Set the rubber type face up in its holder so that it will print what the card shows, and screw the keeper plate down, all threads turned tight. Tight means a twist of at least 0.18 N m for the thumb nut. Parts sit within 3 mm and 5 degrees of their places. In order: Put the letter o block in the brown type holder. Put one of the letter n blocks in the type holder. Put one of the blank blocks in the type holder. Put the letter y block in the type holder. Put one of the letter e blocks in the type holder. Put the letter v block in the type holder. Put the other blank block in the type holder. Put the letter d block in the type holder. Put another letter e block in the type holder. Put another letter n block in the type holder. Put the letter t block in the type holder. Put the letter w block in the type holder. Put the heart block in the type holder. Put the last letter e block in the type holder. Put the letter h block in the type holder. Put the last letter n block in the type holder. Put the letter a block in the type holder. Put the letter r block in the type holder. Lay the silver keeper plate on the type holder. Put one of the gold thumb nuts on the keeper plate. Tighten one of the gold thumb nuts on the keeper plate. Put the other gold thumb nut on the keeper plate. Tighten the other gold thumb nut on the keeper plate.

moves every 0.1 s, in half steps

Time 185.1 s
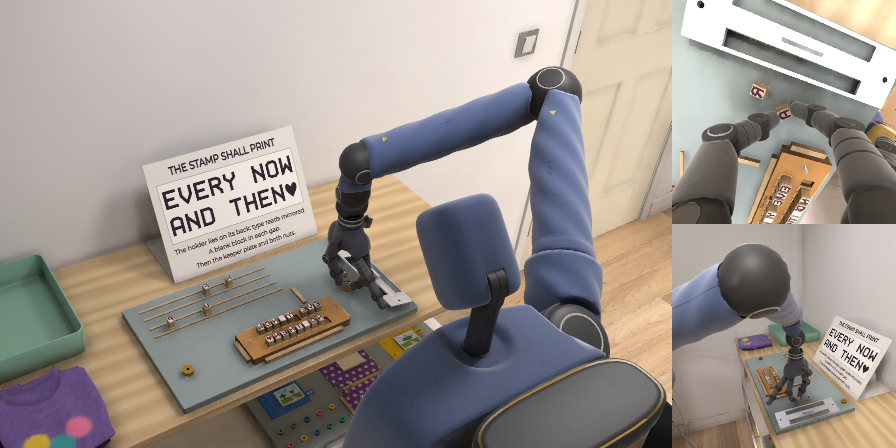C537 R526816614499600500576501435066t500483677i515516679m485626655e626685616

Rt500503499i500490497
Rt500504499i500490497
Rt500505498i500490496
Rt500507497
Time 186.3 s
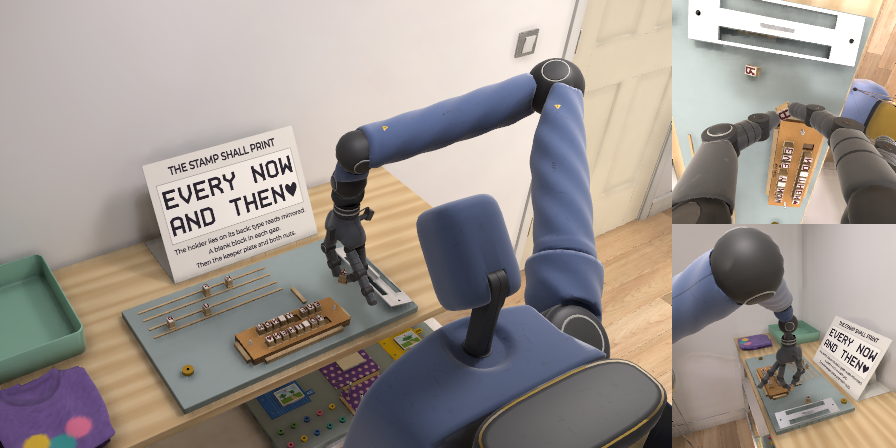C537 R522803604500600500558500418065t500483677i515515678m485626655e625679613

R461498401500568500500e448512508
R461496401498568499500e443502503
R466498413498560499500
R473502433498546499500
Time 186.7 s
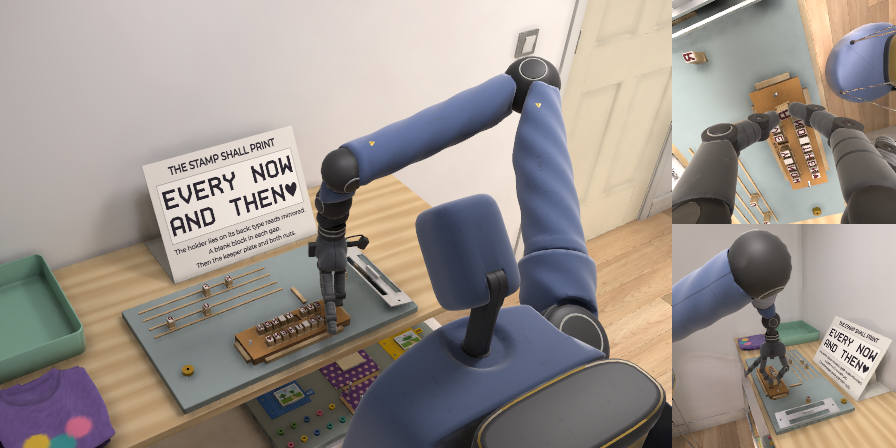C537 R514803585500600500515500401064t500483677i515515678m485626655e613679614

R485520460498528499500
R495538484
R500534496
hold
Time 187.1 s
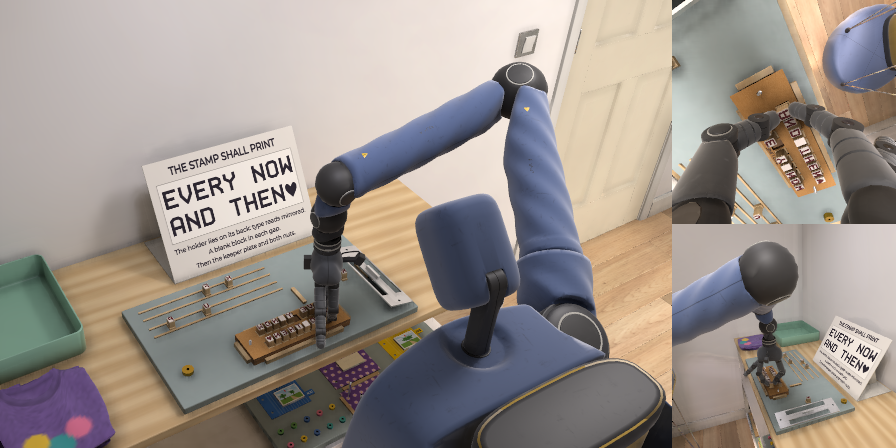C537 R513810582501600499507499400064t500483677i515515678m485626655e608683616

R499500497
hold
R499498497
hold
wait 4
